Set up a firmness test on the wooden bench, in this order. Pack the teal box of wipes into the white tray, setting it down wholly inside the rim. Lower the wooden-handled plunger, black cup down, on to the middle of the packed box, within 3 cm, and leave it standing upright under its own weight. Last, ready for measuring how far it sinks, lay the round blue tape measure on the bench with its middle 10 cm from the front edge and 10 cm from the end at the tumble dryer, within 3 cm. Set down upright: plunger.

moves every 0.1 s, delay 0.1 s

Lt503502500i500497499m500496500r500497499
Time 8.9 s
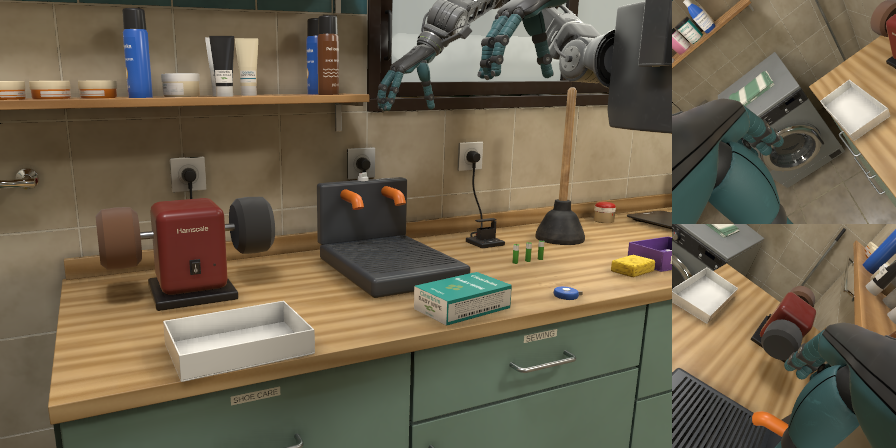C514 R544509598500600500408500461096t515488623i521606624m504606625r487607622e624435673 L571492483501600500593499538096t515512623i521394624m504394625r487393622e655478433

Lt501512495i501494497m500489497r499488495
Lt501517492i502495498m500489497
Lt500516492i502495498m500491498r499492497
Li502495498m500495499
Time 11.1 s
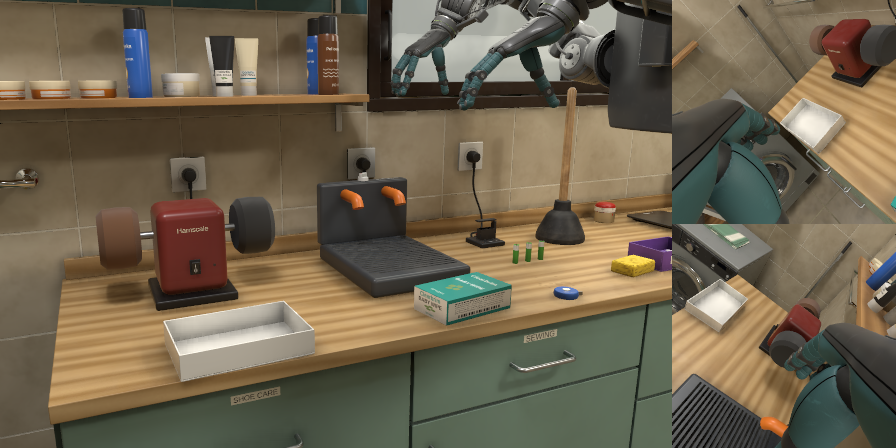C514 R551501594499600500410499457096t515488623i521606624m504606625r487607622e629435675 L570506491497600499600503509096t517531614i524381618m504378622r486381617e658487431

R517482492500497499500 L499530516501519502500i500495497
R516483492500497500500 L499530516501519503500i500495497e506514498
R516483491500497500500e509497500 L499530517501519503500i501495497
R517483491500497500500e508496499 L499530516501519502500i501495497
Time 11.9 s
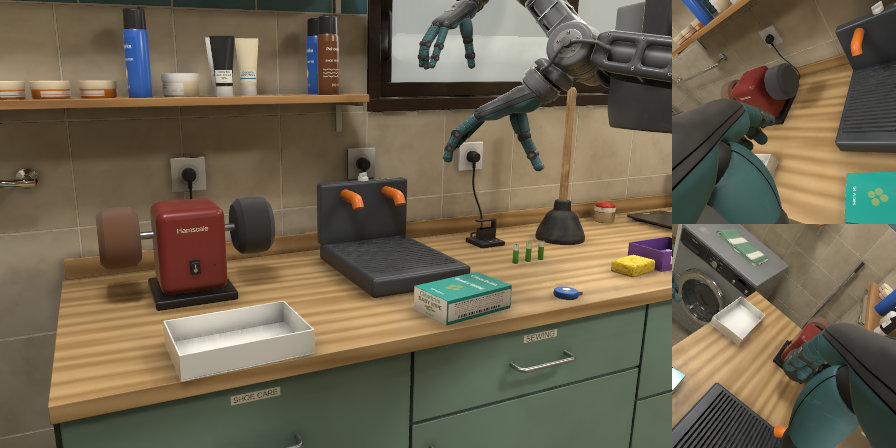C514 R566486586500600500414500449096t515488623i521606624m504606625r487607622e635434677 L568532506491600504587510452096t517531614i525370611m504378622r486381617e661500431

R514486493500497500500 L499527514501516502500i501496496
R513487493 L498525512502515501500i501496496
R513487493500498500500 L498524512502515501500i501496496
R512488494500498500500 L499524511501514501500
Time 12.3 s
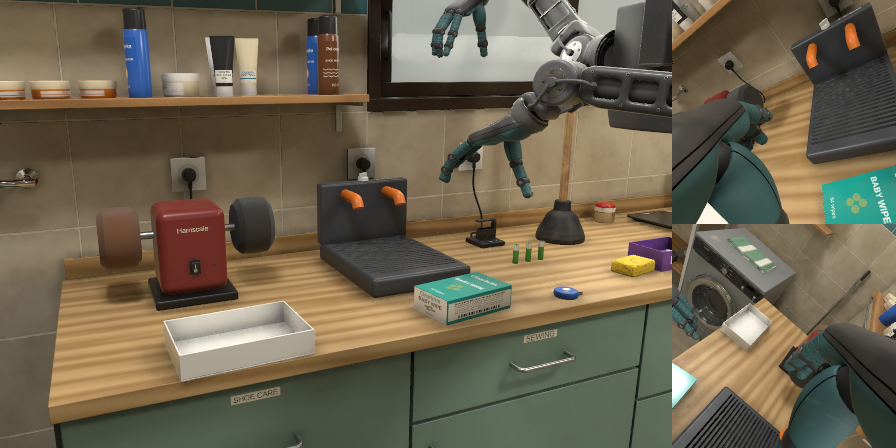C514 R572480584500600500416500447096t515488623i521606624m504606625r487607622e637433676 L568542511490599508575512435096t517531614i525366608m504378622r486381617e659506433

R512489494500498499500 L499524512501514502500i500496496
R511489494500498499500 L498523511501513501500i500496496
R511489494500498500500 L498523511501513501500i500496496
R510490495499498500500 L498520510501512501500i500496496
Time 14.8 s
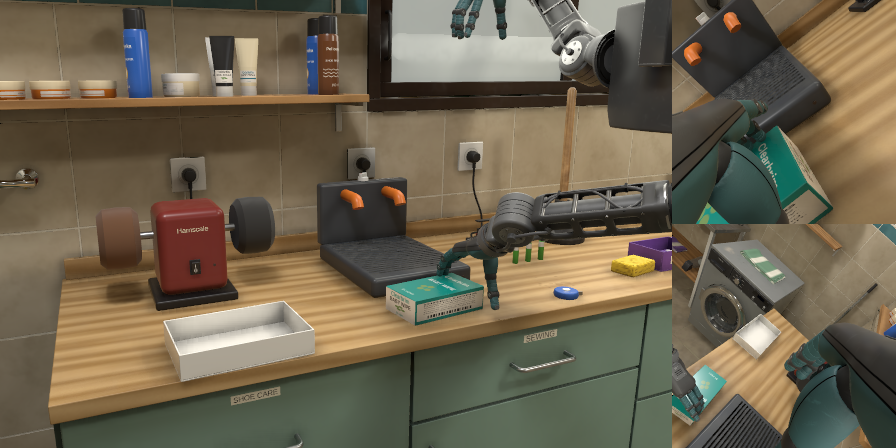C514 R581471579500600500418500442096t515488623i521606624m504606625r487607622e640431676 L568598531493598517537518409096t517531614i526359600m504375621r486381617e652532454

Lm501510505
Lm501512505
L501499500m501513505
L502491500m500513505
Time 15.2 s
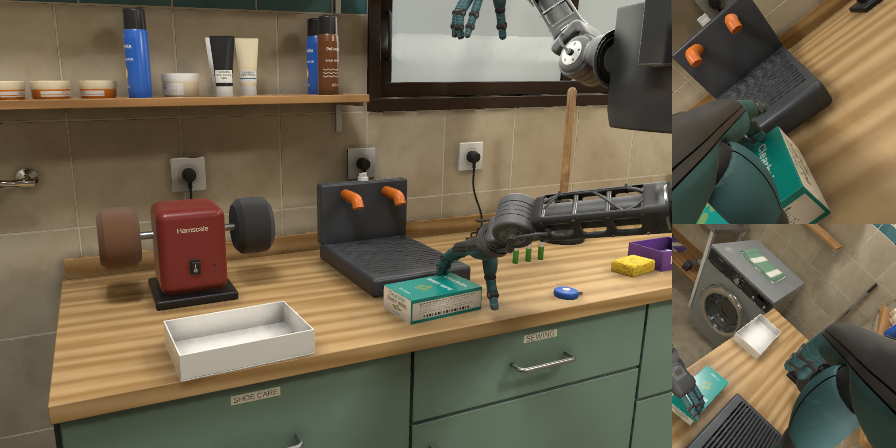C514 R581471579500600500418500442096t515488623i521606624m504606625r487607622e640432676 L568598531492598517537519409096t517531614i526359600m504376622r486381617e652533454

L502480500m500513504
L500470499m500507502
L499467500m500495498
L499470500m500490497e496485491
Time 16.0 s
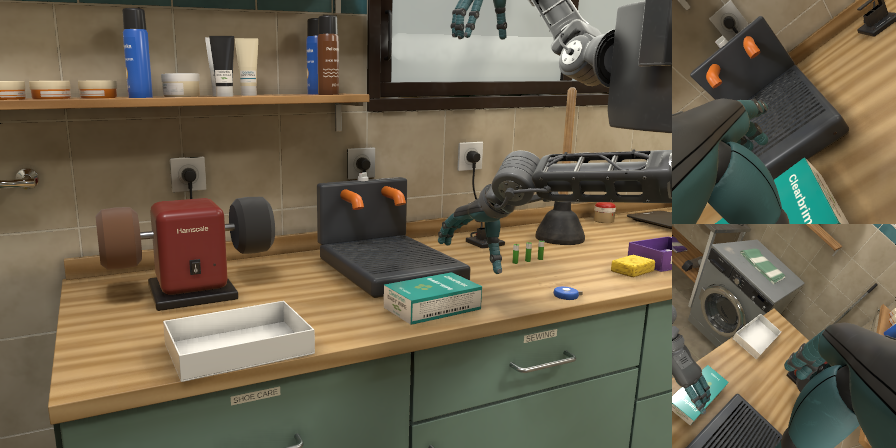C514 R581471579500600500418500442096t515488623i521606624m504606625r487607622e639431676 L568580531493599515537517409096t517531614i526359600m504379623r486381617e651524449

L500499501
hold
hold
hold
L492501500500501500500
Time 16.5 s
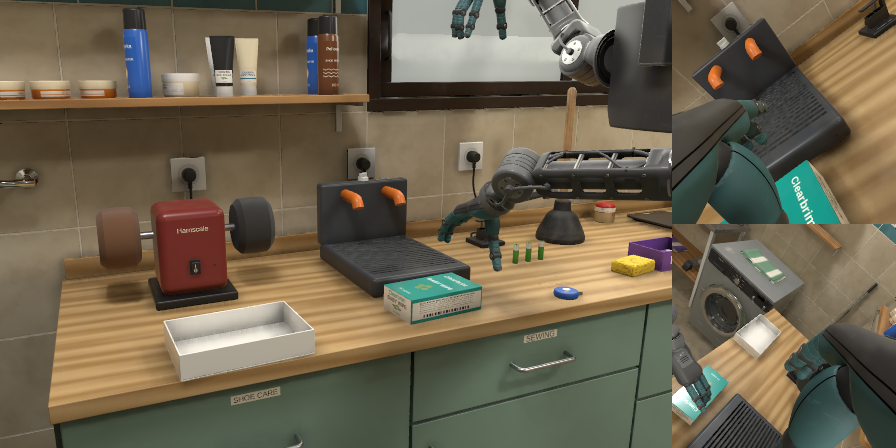C514 R581471579500600500418500442096t515488623i521606624m504606625r487607622e639431676 L568579531493599516537517409096t517531614i526359600m504378622r486381617e651524449

L483503500
L476504500500502500500
L474507500500503500500
L474509500500503500500
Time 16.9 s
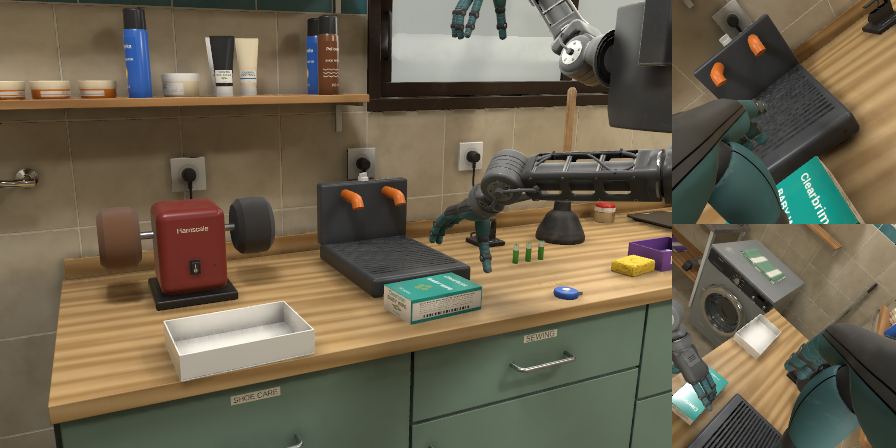C514 R581471579500600500418500442096t515488623i521606624m504606625r487607622e640431676 L562580531494599516535517408096t517531614i526359600m504378622r486381617e647524453

L477513500500503500500
L485522500499503500500
L492530500499503501500
L498531500
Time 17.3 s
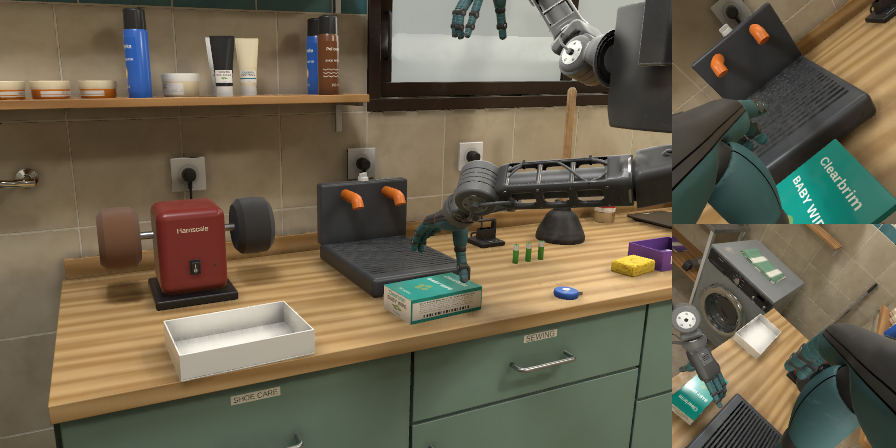C514 R581471579500600500418500442096t515488623i521606624m504606625r487607622e640431676 L553586531495599516531517406096t517531614i526359600m504378622r486381617e641526463

L499526499
L499520499
L500515500e498502505
L500508500e498500502
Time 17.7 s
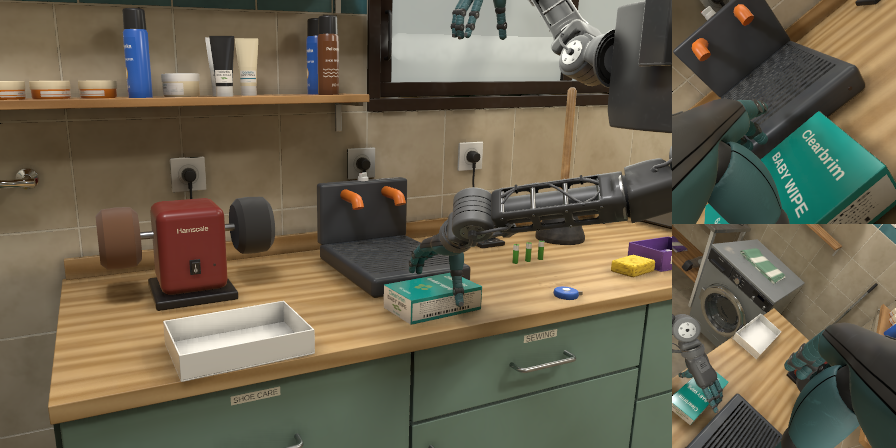C514 R581471579500600500418500442096t515488623i521606624m504606625r487607622e640431676 L553596531495599516529517406096t517531614i526359600m504378622r486381617e640531469

L500503499
hold
hold
Lt500499501m500509503r501508503
Lt499491505m500513504r501513505
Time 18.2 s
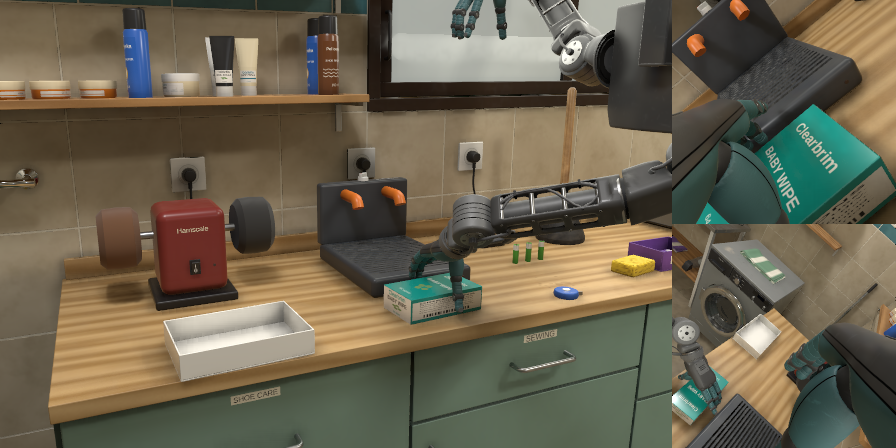C514 R581471579500600500418500442096t515488623i521606624m504606625r487607622e640431676 L553599531495599516529517406096t517531614i526359600m504378622r486381617e640531469

Lt498482508m499514504r500513505
Lt496482506m499514503r499513504
Lt497480505m500514502r500513503
Lm500514502r500513502
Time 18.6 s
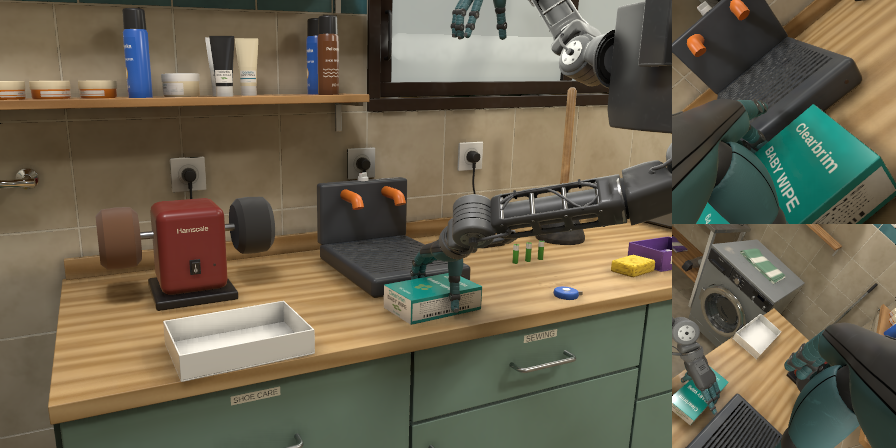C514 R581471579500600500418500442096t515488623i521606624m504606625r487607622e640431676 L553599531495599516529517406096t515518621i526359600m504392627r487394622e640531469

L500500499t499493501m500514501r500513502
Lt503500499m501514501r500513502
Lt505501500m501514501r501513501
Lt502498500m501514500r502513501
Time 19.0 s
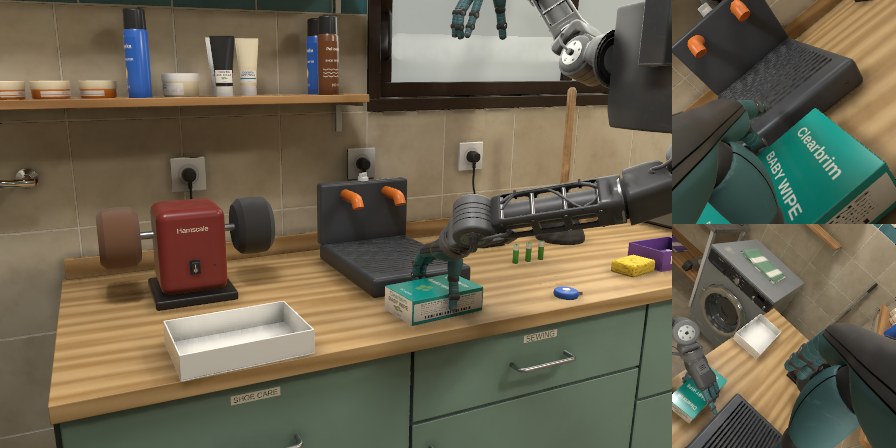C514 R581471579500600500418500442096t515488623i521606624m504606625r487607622e640431676 L553599531494598517529518406096t516512622i526359600m503402628r486404624e640531469

Lt495494501m501514500r502513500
Lt488491501m501514499r502513500
L501500499
L500495500t490491501m500510499
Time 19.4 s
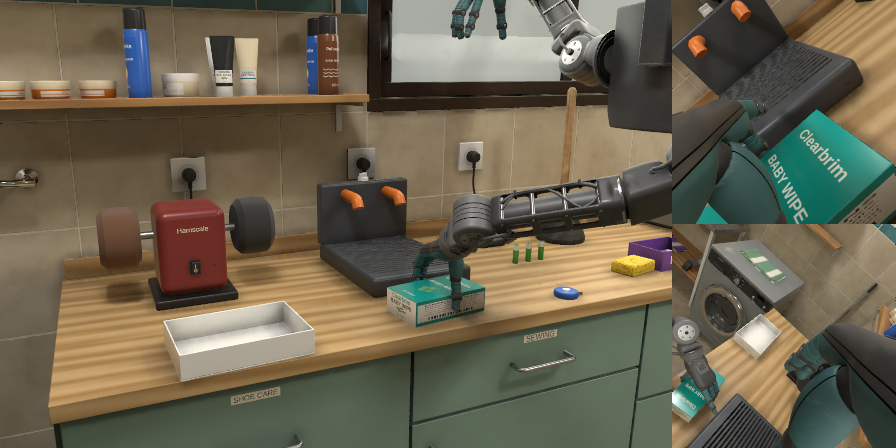C514 R581471579500600500418500442096t515488623i521606624m504606625r487607622e640431676 L553599531494598517529518406096t518515621i526359600m504407628r487410625e640531469

L500490500t494491501
L499483501
L499479498500498500500t497491502
L499475488500495500500r501513500
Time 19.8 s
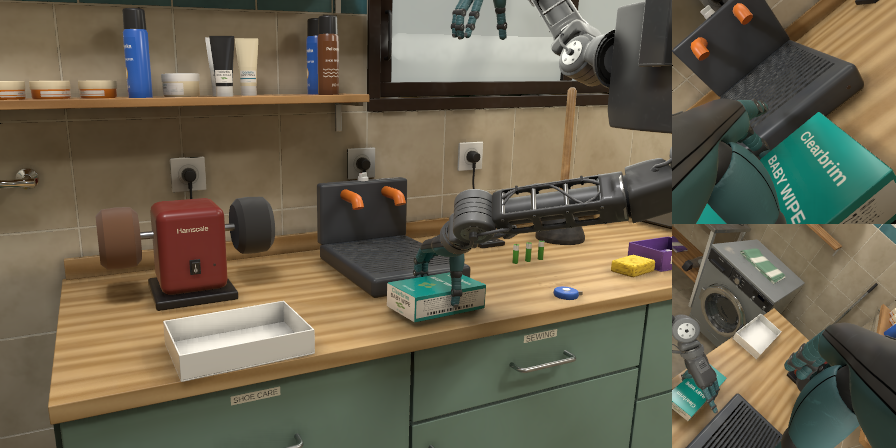C514 R581471579500600500418500442096t515488623i521606624m504606625r487607622e640431676 L553596531495599516530517406096t515515621i526359600m504407628r487409625e640530467

L500475475500493500500t497491502
L500475463500493499500
L499475456500493499500e513486471
L499475452500494500500e513485472
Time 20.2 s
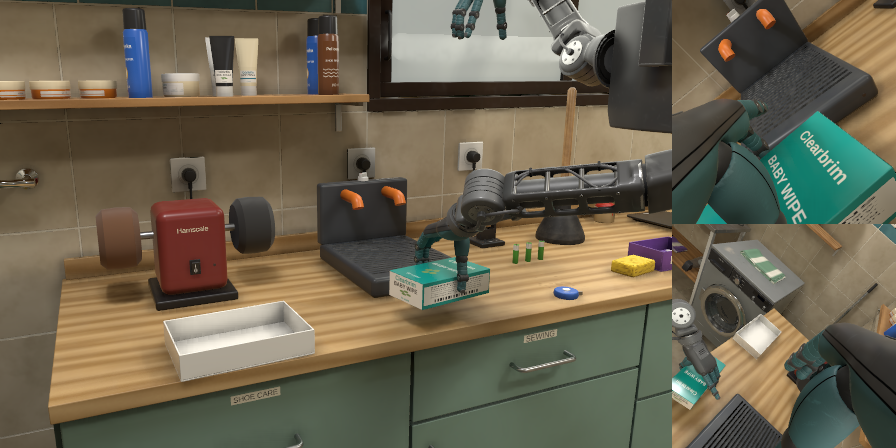C514 R581471579500600500418500442096t515488623i521606624m504606625r487607622e639431676 L553586522494599515537517409096t516515621i526359600m503407628r487410625e644526458

L499476451500495500500e514487475
L500477451500496500500e513488478
L500478452500496500500e512488480
L499478451499496500500
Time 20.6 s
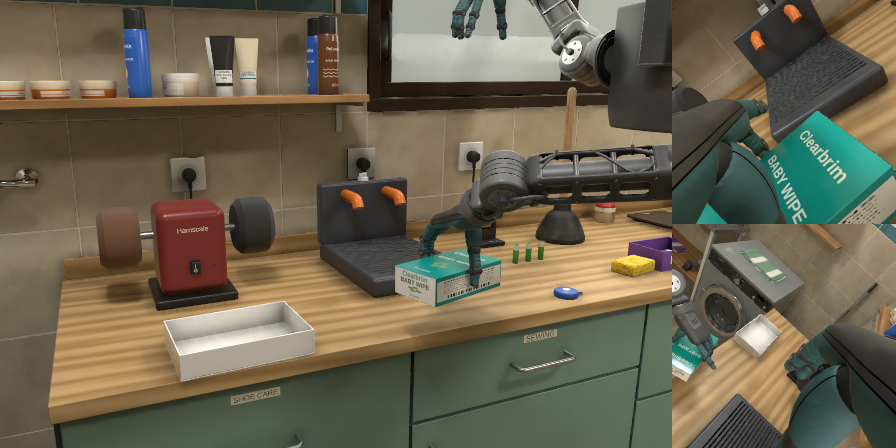C514 R581472579500600500418500442096t515488623i521606624m504606625r487607622e639432676 L553577504493599515544517412096t516515621i526359600m503407628r487410625e650521447

L499479452499497500500
L499482458500497499500
L500487467500498499500
L500492482
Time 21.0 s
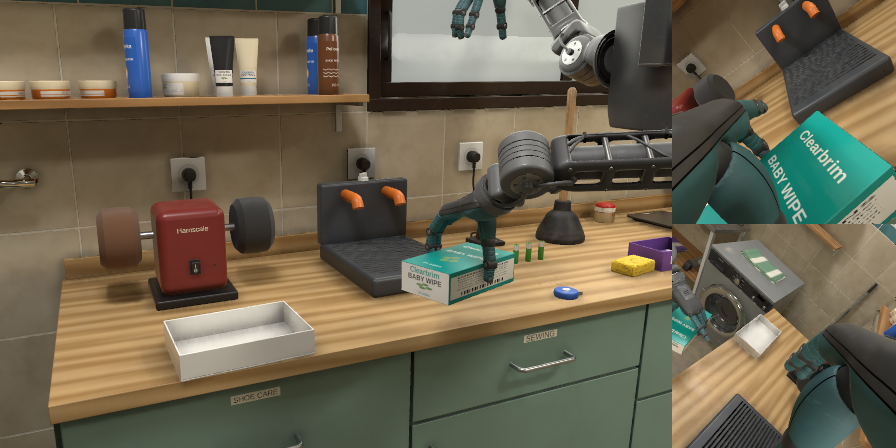C514 R581471579500600500418500442096t515488623i521606624m504606625r487607622e640432676 L553568482492599514549516414096t517515621i526359600m503407628r487410625e654516441

hold
hold
L499499500
hold
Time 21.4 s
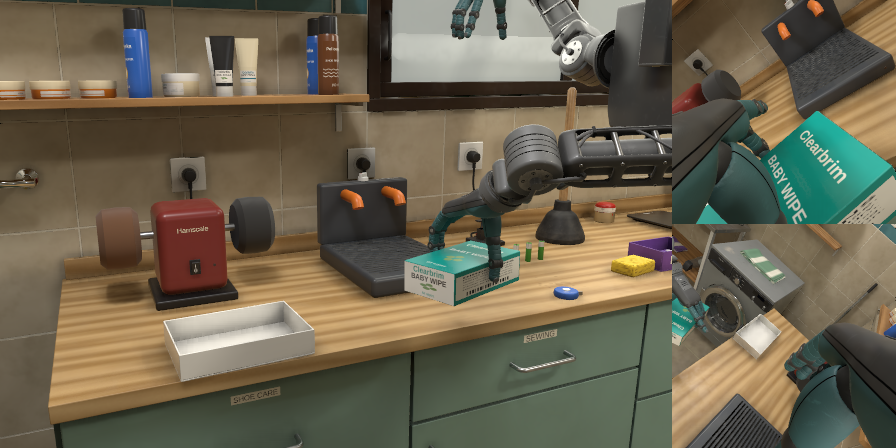C514 R581471579500600500418500442096t515488623i521606624m504606625r487607622e640431676 L553566478493599514549516415096t517515621i526359600m503407628r487410625e654515440

B506500498
B516500493
B527500488
B538500484
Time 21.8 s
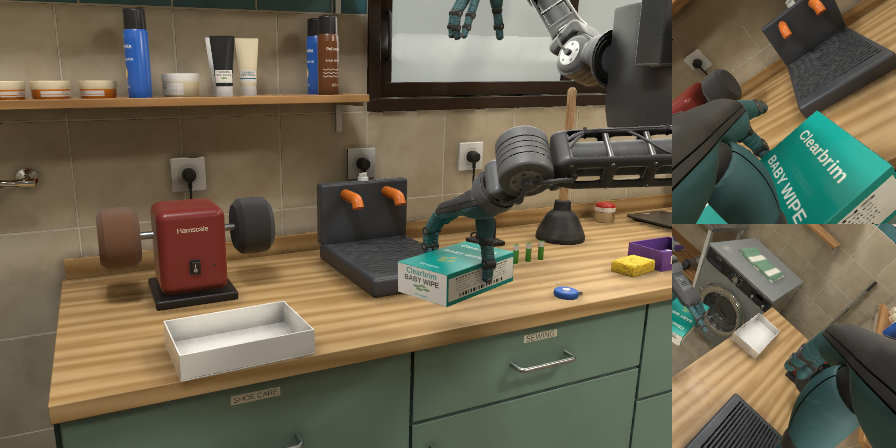C514 R578472579500600500418500443096t515488623i521606624m504606625r487607622e638431675 L548567478493599514548516414096t517515621i526359600m503407628r487410625e651515440

B548501480
B557502477
B563503474
B567505472
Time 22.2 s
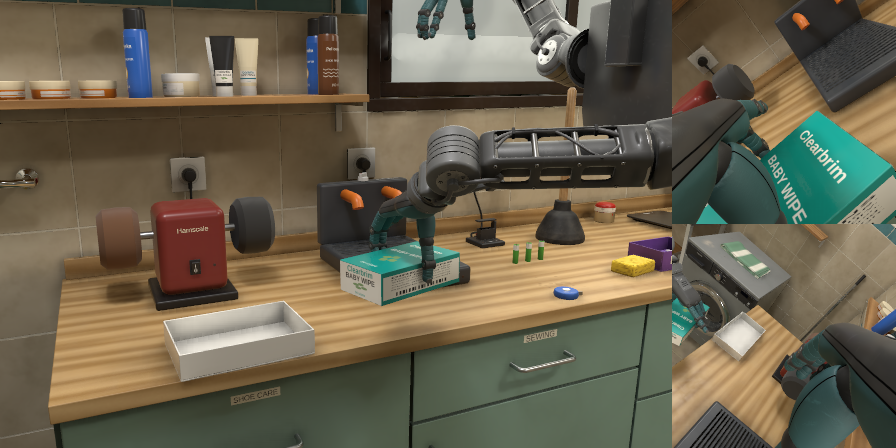C514 R560472577500600500414500448096t515488623i521606624m504606625r487607622e627432670 L524566478494599515543516411096t517515621i526359600m503407628r487410625e627515434

B569506471
B569507471
B567508472
B563510473
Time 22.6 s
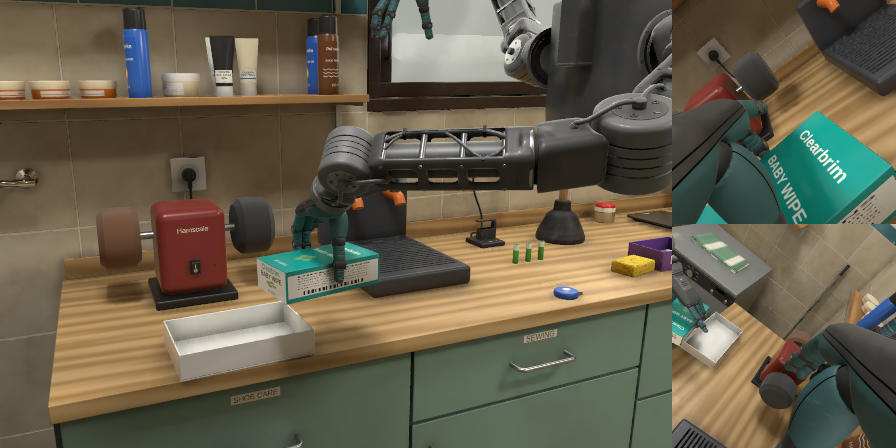C514 R536471575500600500410500456096t515488623i521606624m504606625r487607622e610432662 L492566479495599515535516408096t517515621i526359600m503407628r487410625e591515427

B557510476
B550509479
B541508482
B531507486
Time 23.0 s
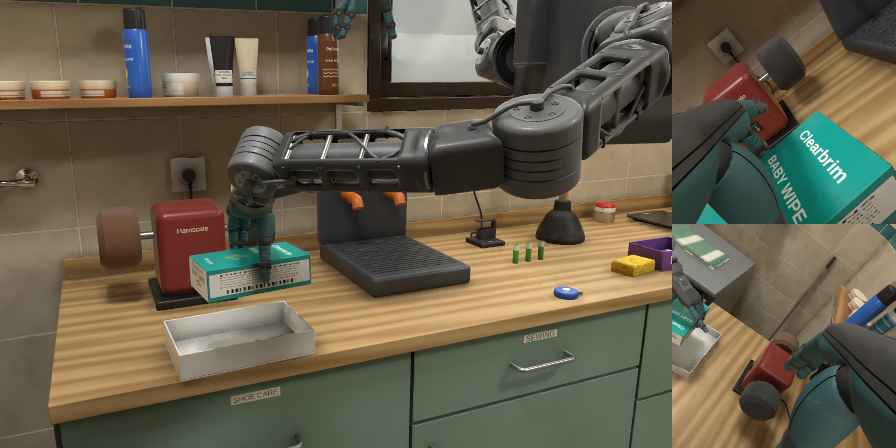C514 R518471572500600500408500461096t515488623i521606624m504606625r487607622e596432654 L468566480496599515530516406096t517515621i526359600m503407628r487410625e560515421

B520505491
hold
hold
hold
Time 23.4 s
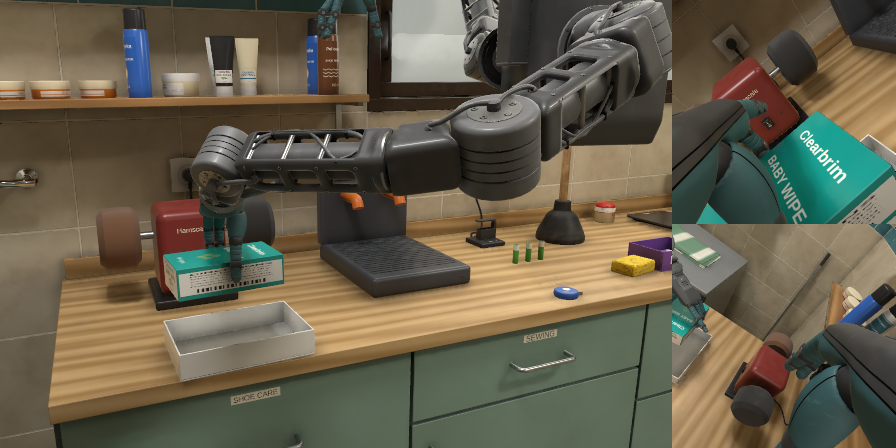C514 R510471572500600500407500464096t515488623i521606624m504606625r487607622e591431651 L458566480496599516527516405096t517515621i526359600m503407628r487410625e547515419

hold
hold
hold
hold
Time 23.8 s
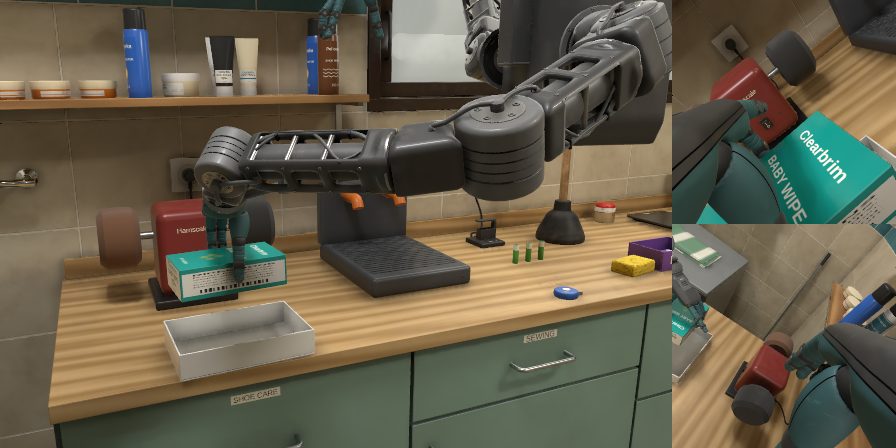C514 R511471572500600500407500464096t515488623i521606624m504606625r487607622e591431651 L459566480496599516527516405096t517515621i526359600m503407628r487410625e548515419

L502505509
L504513518500501501500
L506526522500502501500
L505536518500502501500
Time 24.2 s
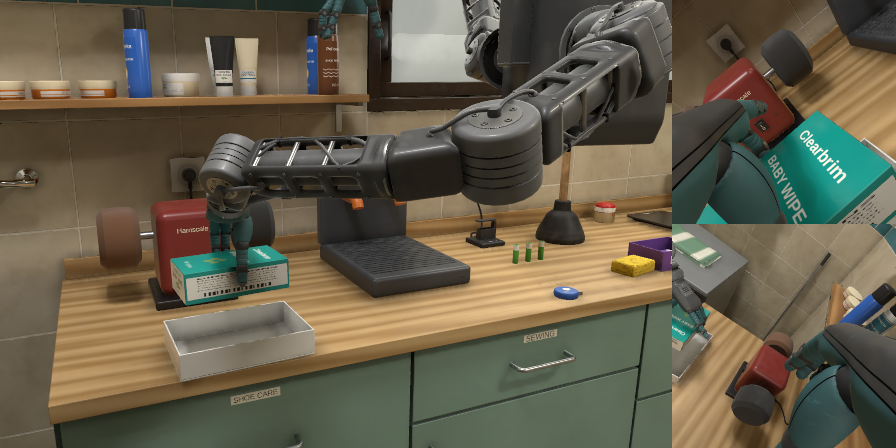C514 R511471572500600500407500464096t515488623i521606624m504606625r487607622e591431651 L459569484496599516527516405096t517515621i526359600m503407628r487410625e548517420

L503543511500502500500
L501544505
L500537501
L499529499e499509511
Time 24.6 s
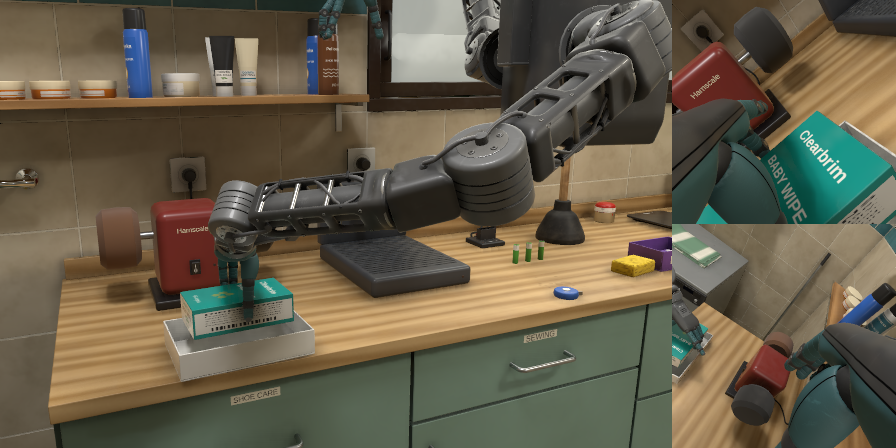C514 R511471572500600500407500464096t515488623i521606624m504606625r487607622e591431651 L461588489496599516524517404096t517515621i526359600m503407628r487410625e548524427

L499521499e498505509
L499516499e499504507
L500511500e499504506
L500509499e499503504
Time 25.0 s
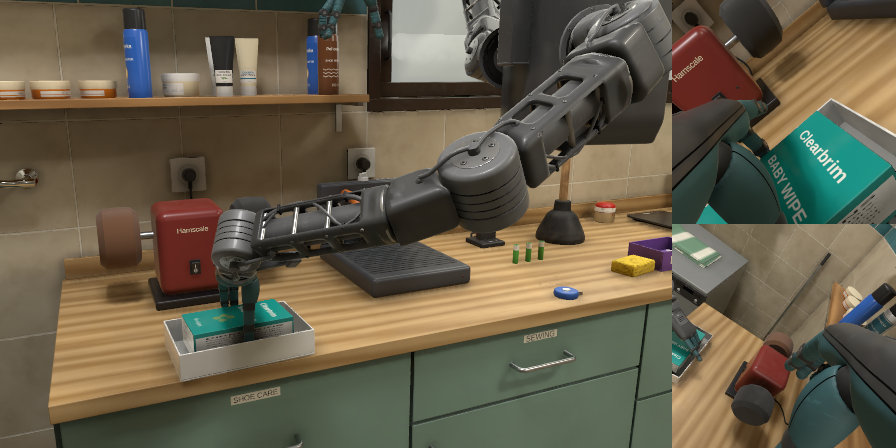C514 R511471572500600500407500464096t515488623i521606624m504606625r487607622e591431651 L461597489496599517524517404096t517515621i526359600m503407628r487410625e547528432

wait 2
L500501500
hold
Lt495502499m500492500r500494500
Lt494509496m500488499r500491499
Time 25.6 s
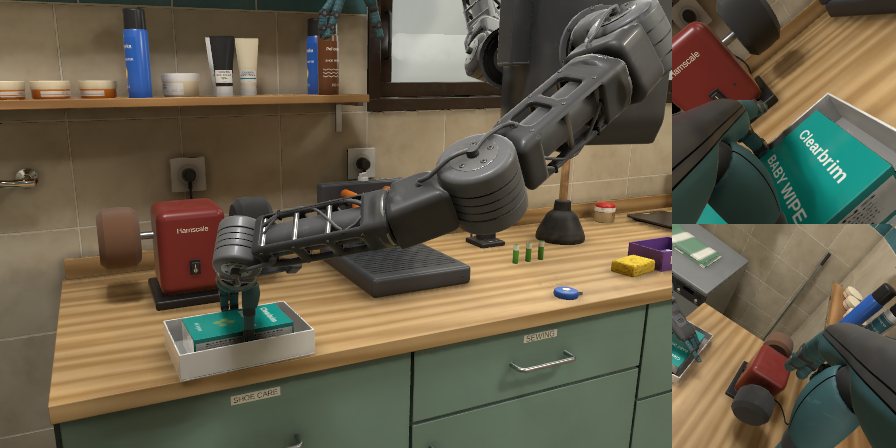C514 R511471572500600500407500464096t515488623i521606624m504606625r487607622e591431651 L461598489496598517524517405096t517515621i526359600m503407628r487410625e547528432

Lt494507497m500486498r500489499
L500501501t497504499m500494499r500494499
Lt499502499m500501500r500501500
Lt499504498m500507501r500505500
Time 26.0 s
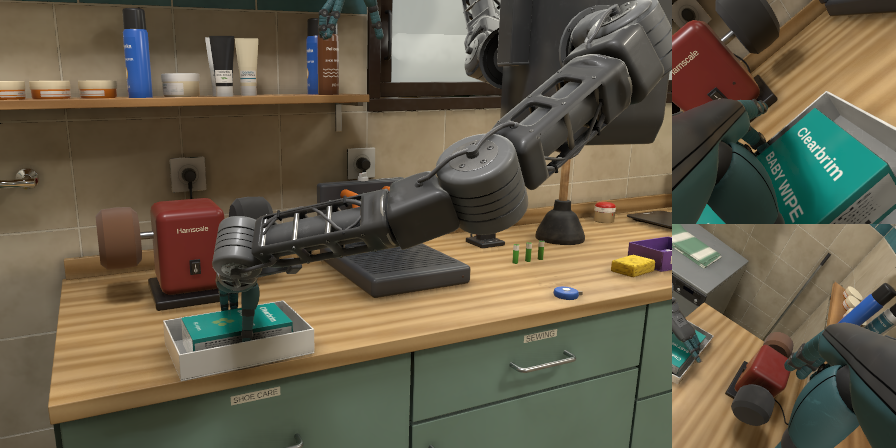C514 R511471572500600500407500464096t515488623i521606624m504606625r487607622e591431651 L461599489496599516524517404096t511522618i526359600m503395627r487399624e547528433

Lm500509501
Lt500498501m500503499r500501499
Lt499494503m501499498
Lt500495503m501496497
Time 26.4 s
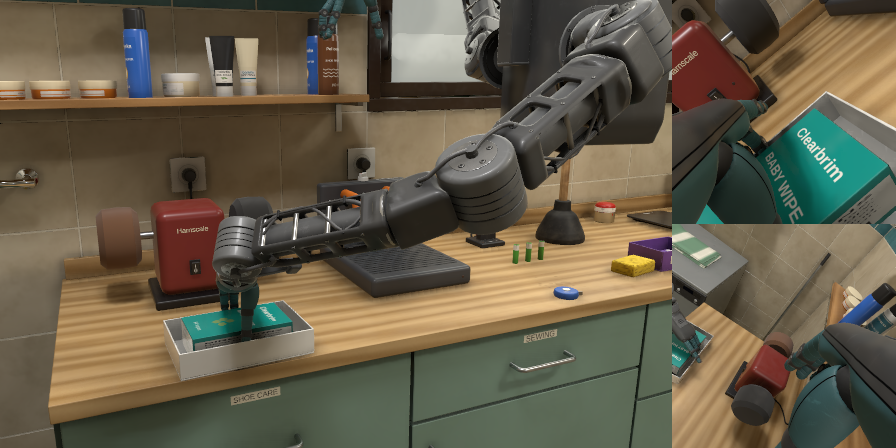C514 R511471572500600500407500464096t515488623i521606624m504606625r487607622e591431651 L461599490496599516524517404096t510525617i526359600m503401628r487403624e547528433

Lt501498501m501496497
Lt501499500r501501500
Lt500498500m500500501r501502500
Lt499497501m499502502r501503499
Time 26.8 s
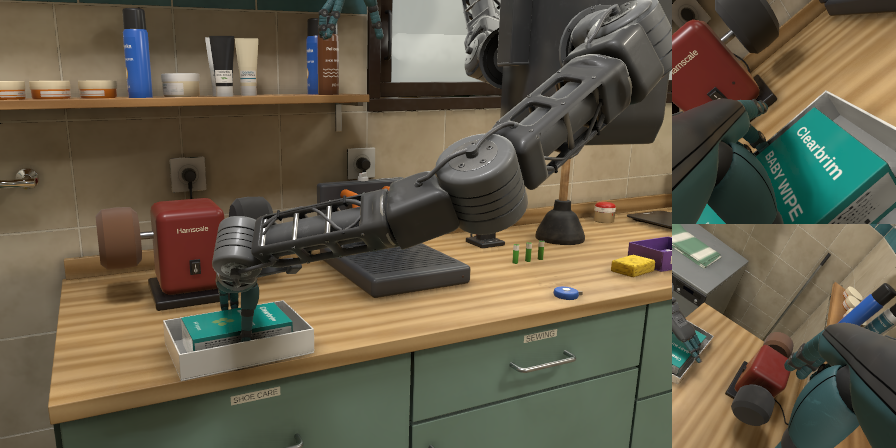C514 R511471572500600500407500464096t515488623i521606624m504606625r487607622e591431651 L461599489496599516524517404096t510521619i526359600m504397624r487402623e547528433

Lt500499500
L500497499t505492504i496526520m500496500r500491499
L500492499t507490505i495532523r500489499
L500485500t506490504r500489499
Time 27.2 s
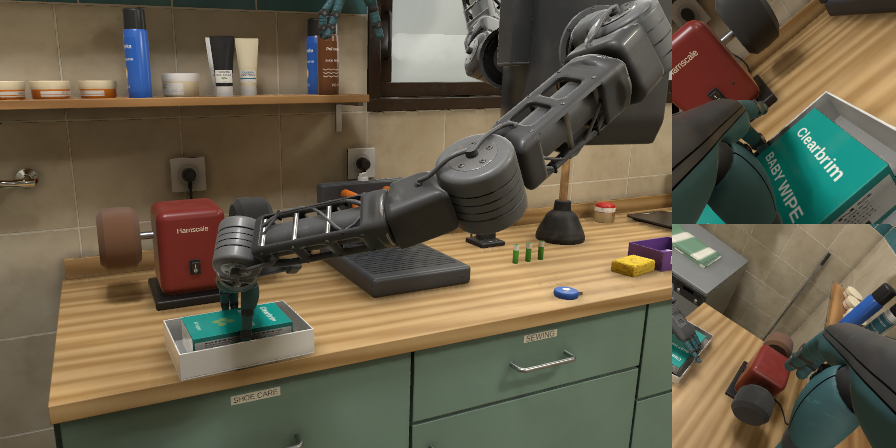C514 R511471572500600500407500464096t515488623i521606624m504606625r487607622e591431651 L461598489496599516524517404096t511518620i525364605m504398626r488402622e547528433

L500479501t504494502i499515507r500496500
L500477501501499498500r500500501
L499477500501498495500r500502500
L498481500502496491500t499501500
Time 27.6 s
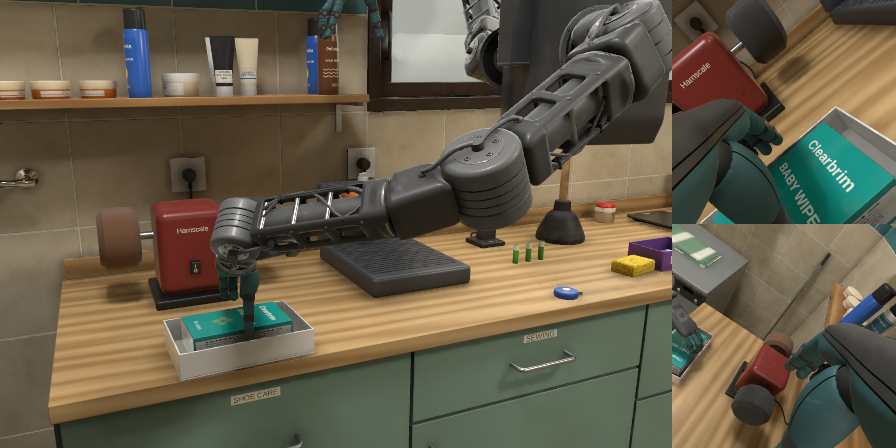C514 R511471572500600500407500464096t515488623i521606624m504606625r487607622e591431651 L461591489497599517525517405096t518509624i521393624m504394625r488392622e547526429

L497485500503493487500t498503499
L498487500504492484500t497503499
L498486501505492483500
L497486501505492484500
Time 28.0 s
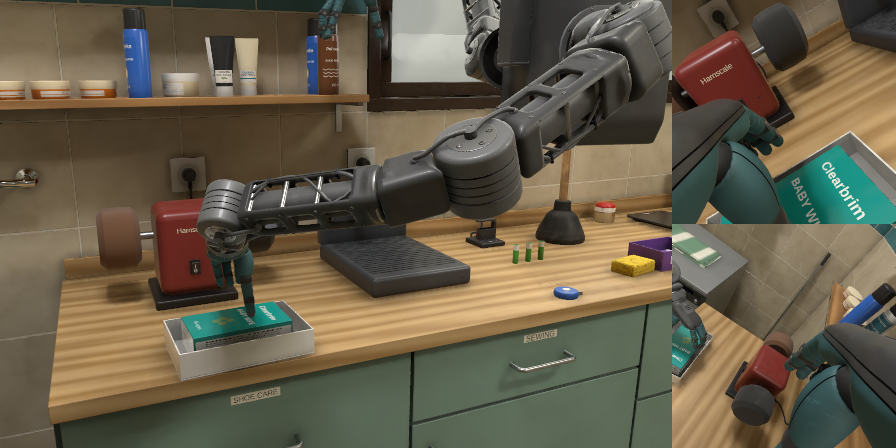C514 R511471572500600500407500464096t515488623i521606624m504606625r487607622e591431651 L461584489509598520534516407096t517510624i521394624m504394625r488393621e544523431

L498485502505492484500t500501500
L498485502506491484500e492491507
L499483502507491485500
L499482502507491485500
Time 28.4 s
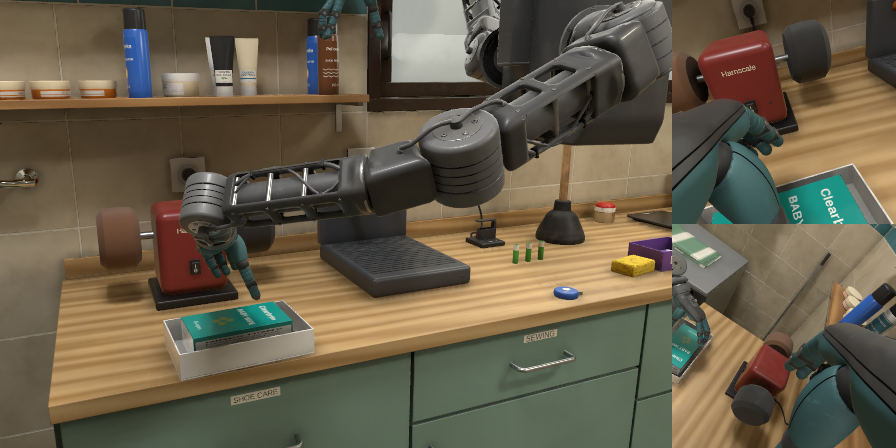C514 R511471572500600500407500464096t515488623i521606624m504606625r487607622e591431651 L461578490529591529547513413096t515512623i521394624m504394625r488393621e540520435

L499481503508492485500
L499480504509492486500
L499479504509491487500
L500478504509491486500
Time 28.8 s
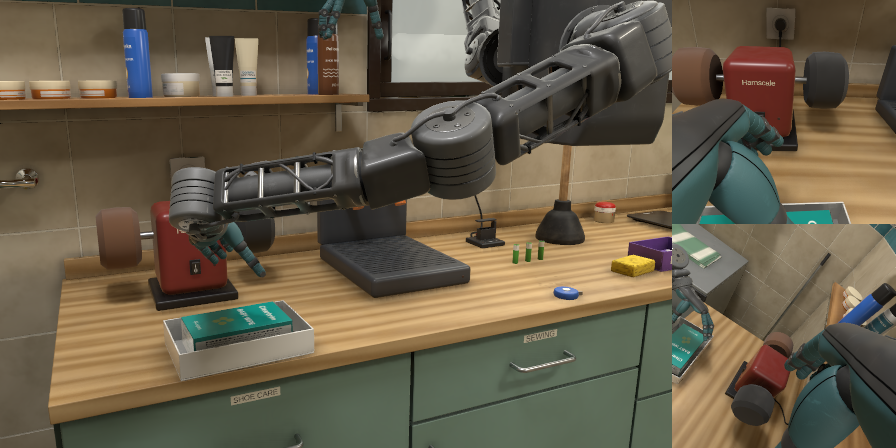C514 R511471572500600500407500464096t515488623i521606624m504606625r487607622e591431651 L461569492545577545561510422096t515512623i521394624m504394625r488393621e539518437

L500477505510491487500
L500476506511491487500
L502475506511491487500
L502474507511491488500
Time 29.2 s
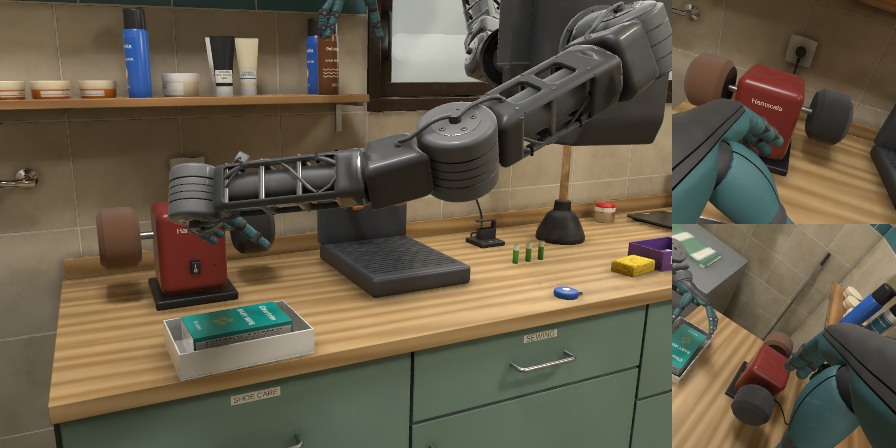C514 R511471572500600500407500464096t515488623i521606624m504606625r487607622e591432651 L461560494551563559571508430096t515512623i521394624m504394625r488393621e540519435

L501473507512490489500e510504485
L501472507513490489500
L502471508513491489500
L503470509513491490500
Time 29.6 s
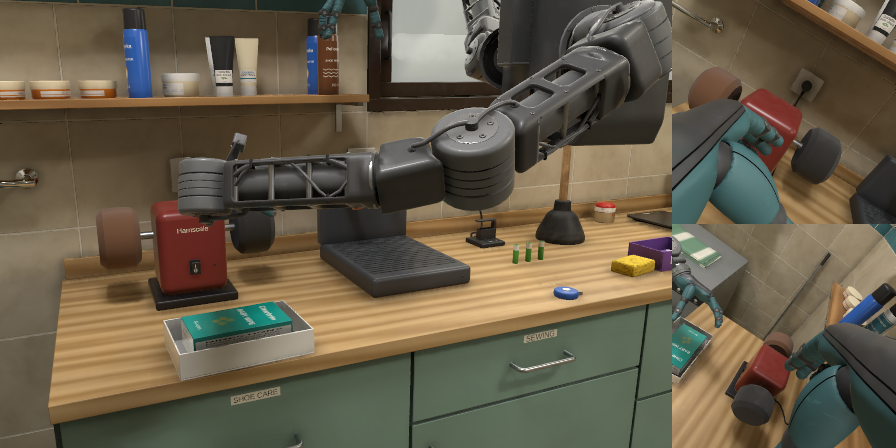C514 R511471572500600500407500464096t515488623i521606624m504606625r487607622e591431651 L461548498551543574581505442096t515512623i521394624m504394625r488393621e544520429

L502468510513490491500
L502468509514490491500
L503467510514490491500
L503469510513491492500e512506489
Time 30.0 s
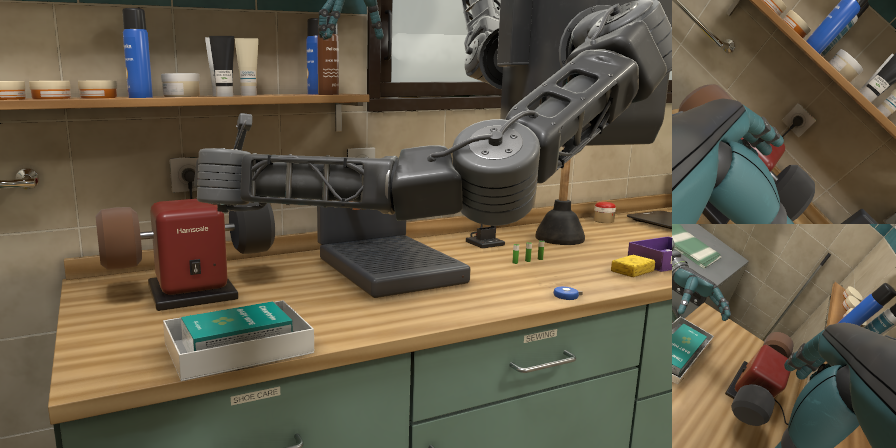C514 R511471572500600500407500464096t515488623i521606624m504606625r487607622e591431651 L462532502543519588590502456096t515512623i521394624m504394625r488393621e549524424

L503473508511493494500e509503492
L501482506508495496500e506503496
L501492503
hold
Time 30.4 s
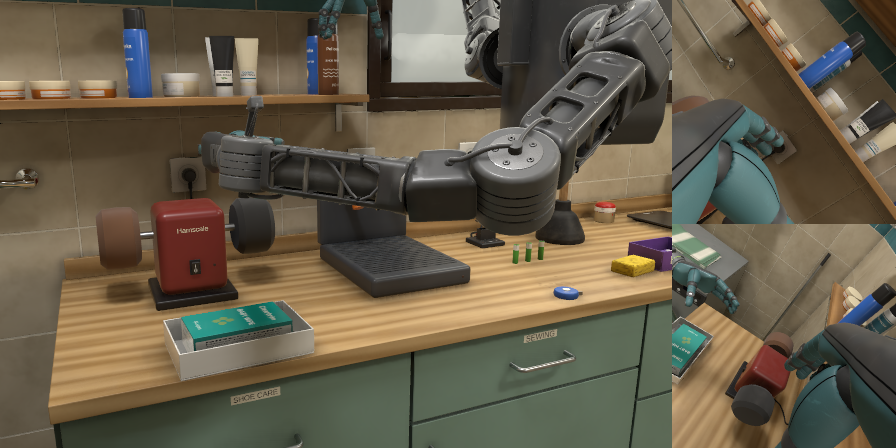C514 R511471572500600500407500464096t515488623i521606624m504606625r487607622e591431651 L462520506535501594594500465096t515512623i521394624m504394625r488393621e554526421

hold
hold
B498500500
B494499498
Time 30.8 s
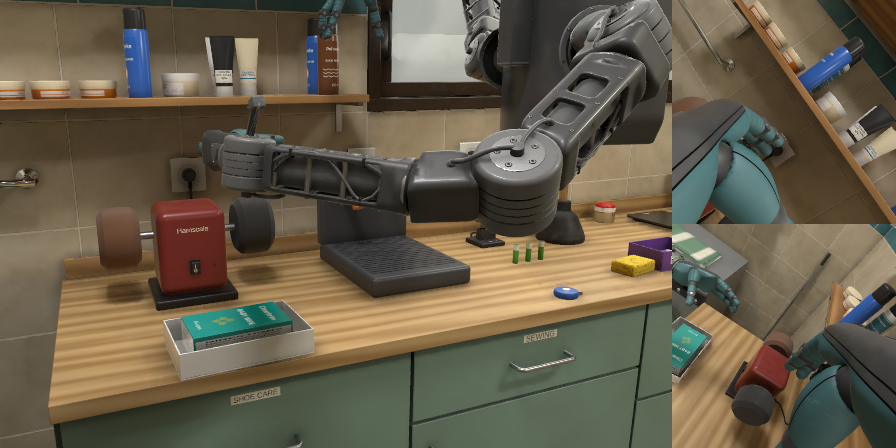C514 R511471572500600500407500464096t515488623i521606624m504606625r487607622e591431651 L462520506534500594594500466096t515512623i521394624m504394625r488393621e554526421

B489497496
B483495494
L500500501 B477494492
B471493490
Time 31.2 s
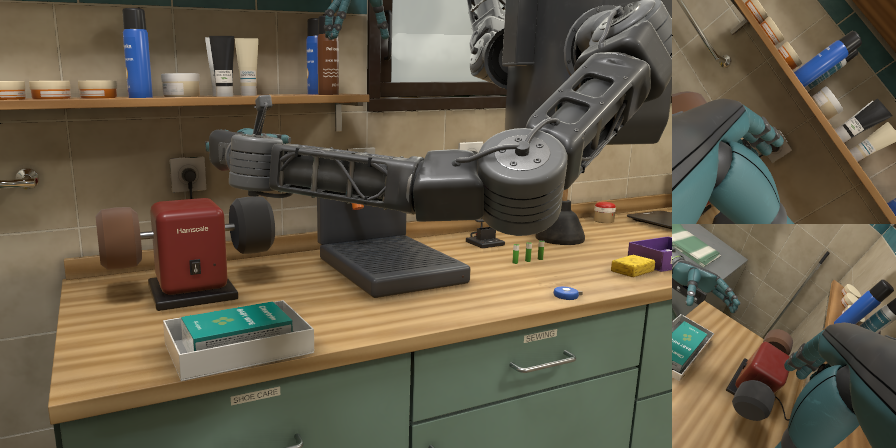C514 R515471574500600500406500465096t515488623i521606624m504606625r487607622e596431653 L466520509535500594594500465096t515512623i521394624m504394625r488393621e557526423

B465491488
B460488486
B455487484
B451486482
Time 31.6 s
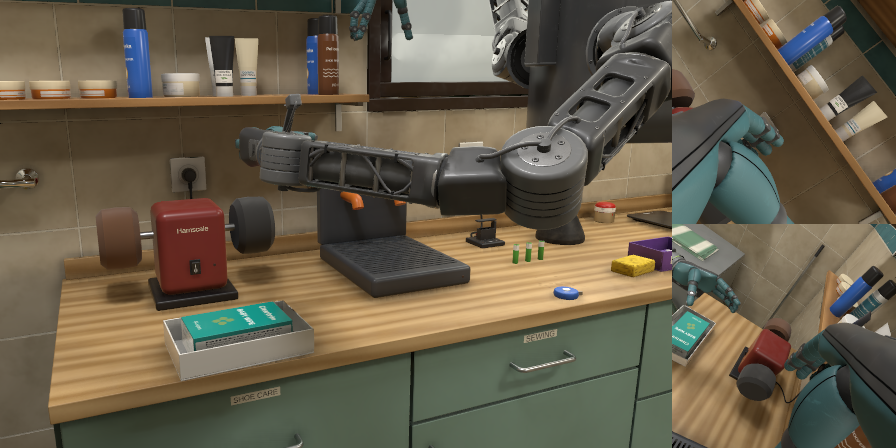C514 R530471583500600500405500468096t515488623i521606624m504606625r487607622e613431659 L478520519538500592592500462096t515512623i521394624m504394625r488393621e566526430

B447483481
B443481480
B439479478
B437477477
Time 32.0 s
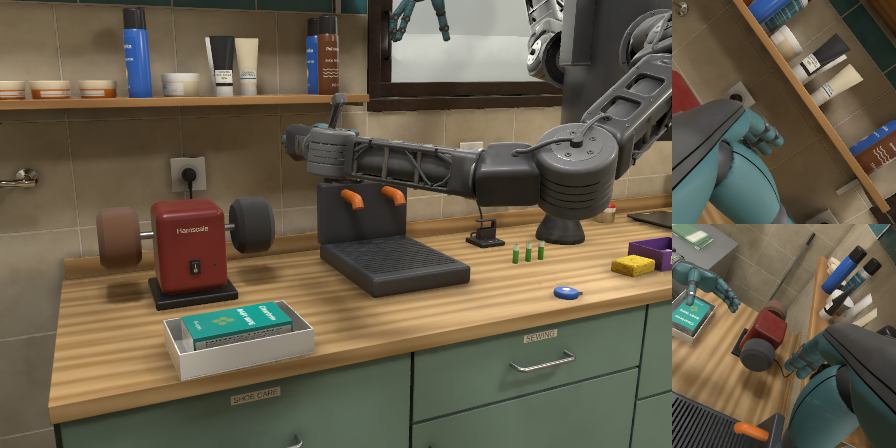C514 R553471597500600500404500473096t515488623i521606624m504606625r487607622e641431668 L499520536543500590590500457096t515512623i521394624m504394625r488393621e581526442

B435475476
B433473476
B431471475
B430470474
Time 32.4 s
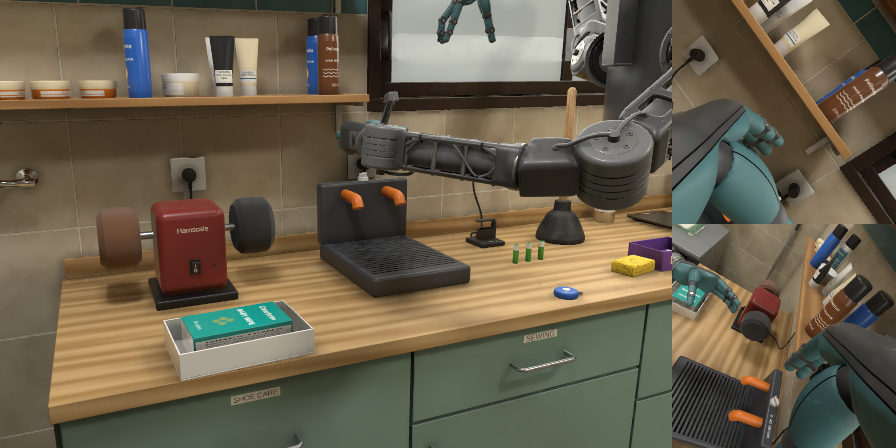C514 R580471612500600500402500479096t515488623i521606624m504606625r487607622e676431679 L521520554549500587587500451096t515512623i521394624m504394625r488393621e601526458

B430468474
B431466474
B432465474
B433465475
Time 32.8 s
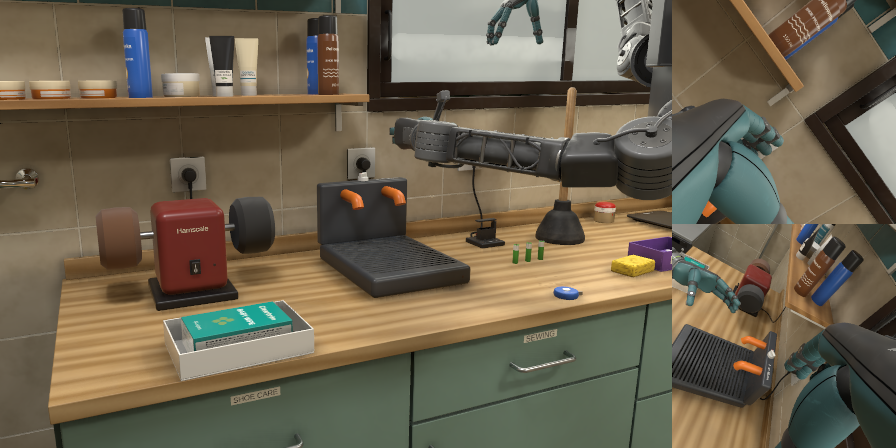C514 R618471633500600500401500487096t515488623i521606624m504606625r487607622e715431691 L555520580556500583583500444096t515512623i521394624m504394625r488393621e624526476

B435464475
B437463476
B440463476
B444464477
